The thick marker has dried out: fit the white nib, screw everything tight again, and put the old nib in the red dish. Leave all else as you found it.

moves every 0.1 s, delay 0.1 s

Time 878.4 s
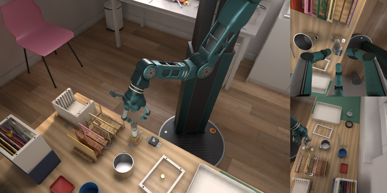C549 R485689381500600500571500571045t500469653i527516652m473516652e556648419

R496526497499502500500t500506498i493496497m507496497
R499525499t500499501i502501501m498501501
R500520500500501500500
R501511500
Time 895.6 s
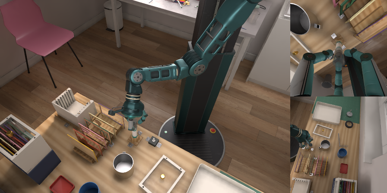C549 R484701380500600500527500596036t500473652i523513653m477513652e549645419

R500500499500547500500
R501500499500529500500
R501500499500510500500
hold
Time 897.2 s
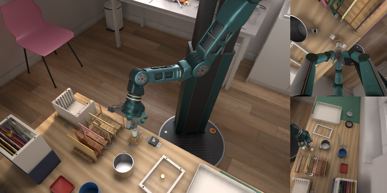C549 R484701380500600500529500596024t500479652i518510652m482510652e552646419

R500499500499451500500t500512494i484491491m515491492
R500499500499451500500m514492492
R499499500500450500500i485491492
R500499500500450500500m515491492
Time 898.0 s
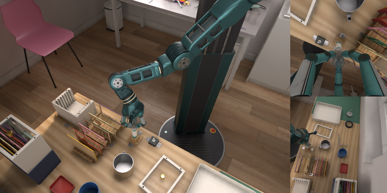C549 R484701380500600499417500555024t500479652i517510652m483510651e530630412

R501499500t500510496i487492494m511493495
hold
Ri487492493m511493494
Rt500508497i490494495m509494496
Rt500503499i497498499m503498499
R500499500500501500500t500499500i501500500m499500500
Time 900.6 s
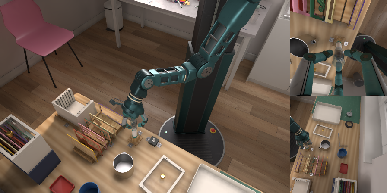C549 R484701380500600499572500569034t500475652i522513653m478513652e557648419

R500500500500498500500t500505498i493496497m506497498
Rt500513494i483490491m515491492
R500500500500496500500t500511495i485491492m513493493
R500499500500484500500
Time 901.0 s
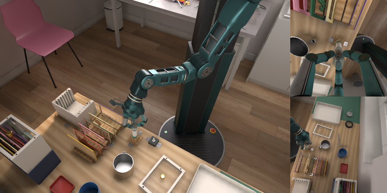C549 R484701380500600500571500571025t500479652i518511652m482511652e556648419

R500499500500470500500t500511495i485491492m513492493
R500500500500459500500i484491491m514492493
R500500500500453500500t500512495i483490491m515491492
R500499500500451500500t500514493i481489489m517490490
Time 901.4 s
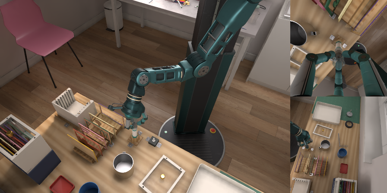C549 R484701380500600500538500593024t500480652i518510652m482510651e552646419

R499499500499450500500t500516493i479488488m520489489
R499499500499450500500t500516492i478487487m520488488
R500499500500451500500t500516492i477487486m521488488
R500500500500451500500
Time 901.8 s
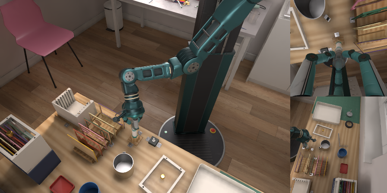C549 R484701380499600500465500594024t500480651i518510652m482510651e540639417

R500499500500454500500i478487487
R500497499500471500500
R500496499
R500494500t500513494i481489489m517490491
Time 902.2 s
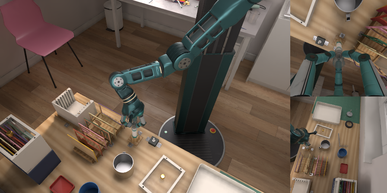C549 R484700380499600499417500556023t500480651i518510652m482510651e531630412

R500493501500500500500t500510495i485491492m513493493
hold
Rm514493493
Rt500511495i484491491m515492492
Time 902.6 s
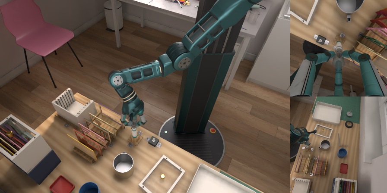C549 R484698380499600499417500555024t500480651i518510652m482510651e531630412

Rt500512495i482490491m516491492
R500498499500501500500t500513494i482490490
R500491500500506500500
R501484500500510500500
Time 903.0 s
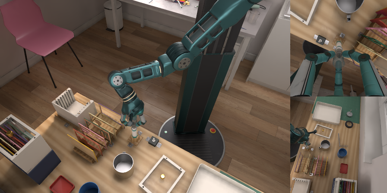C549 R484698380500600499417500556024t500480651i518510652m482510651e531630412

R501480500500512500500
R503479499500512499500
R511489496500512499500
R521501492501511500500
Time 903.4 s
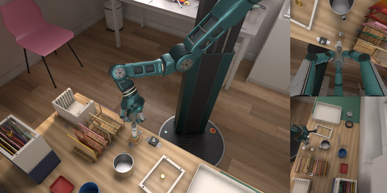C549 R484690379500600499427500569024t500480651i518510652m482510651e534633414

R532513487500510500500t500514494i480489489m518490490
R539521484500509500500t500512495i483490491m516492492
R542526483500508500500m516492492
R541527484500507500500m515492492
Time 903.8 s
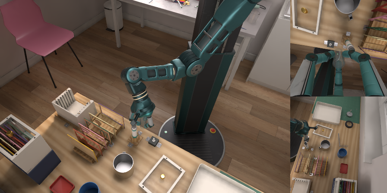C549 R497694375500600500439500579024t500480651i518510652m482510651e546642415

R538529485500507500500i483491491m515492492
R534530487500506500500t500511495i483491491m515492492
R530530488500505500500t500512495i482490491m516492492
R527529489499505500500t500514493i480489488m518490490
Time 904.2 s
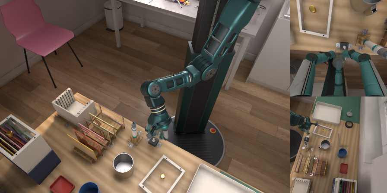C549 R513707368500600501447500585024t500480651i518510652m482510651e561649417

R523528491499504500500t500512495i482491491m516492492
R518526494500503500500t500514494i480489489m518491491
R512524495500503500500t500516492i478488487m520489488
R508522497i477487486m521489488
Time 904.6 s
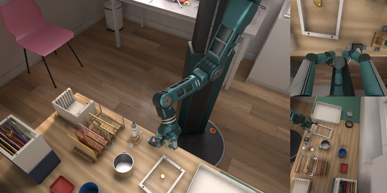C549 R523719364500600501453499588024t500480651i518510652m482510651e567651418

R505519498t500514493i480489488m519490490
R502516499t500512494i482490490m517491491
R500511500t500510495i484492492m514493493
R500508500500501501500i484492492m514493493
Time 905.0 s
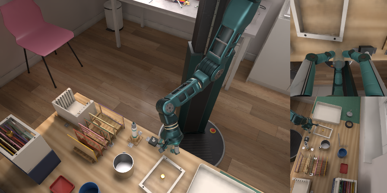C549 R526727363500600501454500589024t500480651i518510652m482510651e568651417

R500504500t500511495i483491491m515493493
R501501501500500500500t500512495i482491491m516492492
Rt500515493i479489488m519490489
Rt500517492i476487486m522489488
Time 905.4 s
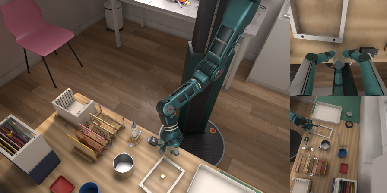C549 R526729363499600500455499589024t500480651i518510652m482510651e568651417

R500501500t500514494i481490490m518491491
R500501500500501500500t500504498i493496497m506497497
Rt500499500i501500500m499500500
R500501500500501500500t500498500i501501500m499501500
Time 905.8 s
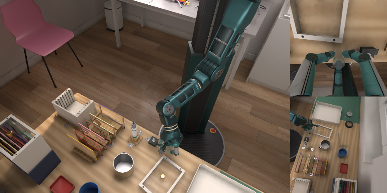C549 R526729363500600500455500589024t500480651i518510652m482510651e567651417

R500501500500502500500t500498500i502501500m498501500
R500501500500502500500t500498500i502501500m498501500
R500500500500503500500t500495500i505503500m496503500
R501494500500509500500t500495501i505503500m495503501
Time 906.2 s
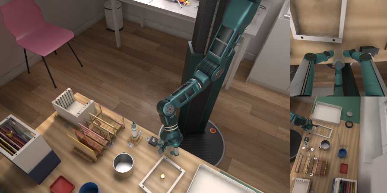C549 R526730363499600500457500590029t500477651i520512652m480512651e568651418

R501486500500516500500t500495501m496502501
R500476500500519500500
R499466501500519500500
R495457502500519500500t500499500
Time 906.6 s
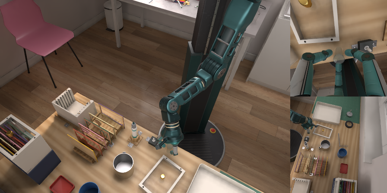C549 R526724363500600500476500597040t500472652i525514652m476514652e572653421

R489451504500519500500
R479452508500519500500
R469457512500520500500
R461466516501520499500
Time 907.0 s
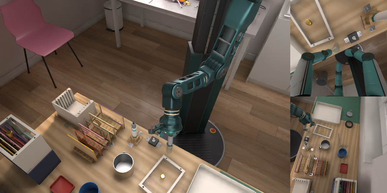C549 R521704365499600500505500600041t500471652i525514652m475514652e574653423

R455476518501519499500
R451485519501519500500
R450492520501519501500
R452500519500519501500
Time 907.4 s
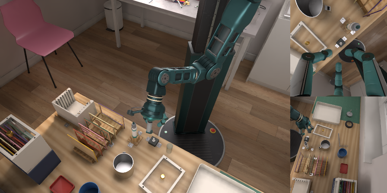C549 R502692373501600500534500594041t500471652i525514652m475514652e564651420

R458507517500519501500
R473515511500519500500
R488521505500519501500
R497523501501519501500
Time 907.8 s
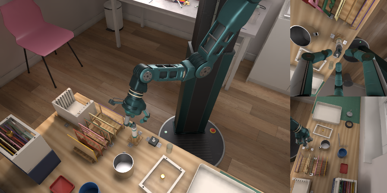C549 R484695379501600500559499580041t500471652i525514652m475514652e555647419

R501521499501518501500
R501513499500511501500
R501505500
hold
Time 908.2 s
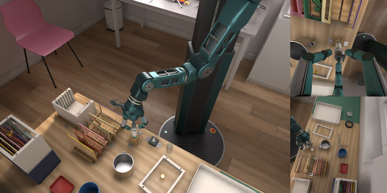C549 R484703380501600500577499564041t500471652i525514652m475514652e557648418

hold
Rt500503500i499499500m501499500
R500500500500499500500t500508500i494496500m506496500
Rt500512500i491495500m509495500
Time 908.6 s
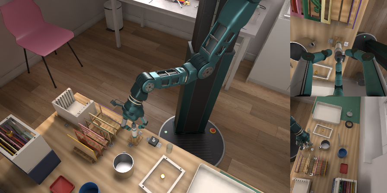C549 R484704380500600500577500564040t500471652i525514652m476514652e557648419

R500500500500499500500t500511500i490494500m509495500
R500500500500498500500t500505500i495497500m504498500
Rt500503500i496498500m504498500
R500500500500499500500t500504498i495497498m505497498
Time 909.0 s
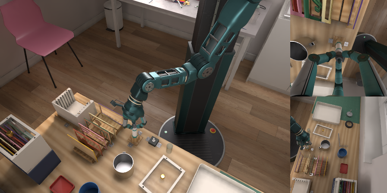C549 R484704380500600500576500565020t500483653i516509652m484509652e557648419

R500500500500496500500t500512494i486492492m514492492
R500500500500482500500t500518490i479488486m520488487
R500499500500467500500i479488486m520488487
R500499501500456500500
